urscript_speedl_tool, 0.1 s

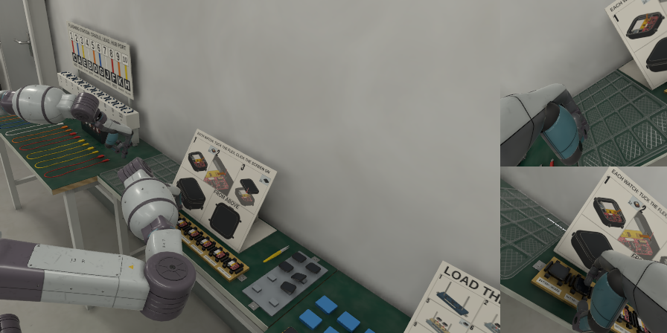R -236 841 1107, 2 100 -1, 72 -1 70, 22, tips 24 28 133, 25 87 138, 8 54 93. L -467 751 1380, 0 100 0, -71 0 -71, 0, tips 30 -54 100, 26 -60 154, 8 -54 93. Base. Camera 868, 4 49 87, 100 -8 0

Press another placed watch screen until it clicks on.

speedl(in_tool([-0.113, 0.008, -0.059, 0.00, 0.00, 0.00]), a=5) # right
rq_move(203) # right
set_thumb([0.000, 0.000, 0.000]) # right
set_index([0.001, 0.006, -0.013]) # right
set_middle([0.000, 0.000, 0.000]) # right
speedl(in_tool([0.000, 0.000, 0.000, 0.00, 0.00, 0.00]), a=5) # left
rq_move(255) # left
set_thumb([0.000, 0.000, 0.000]) # left
set_index([0.000, 0.000, 0.000]) # left
set_middle([0.000, 0.000, 0.000]) # left
set_base([0.000, 0.000, 0.00])
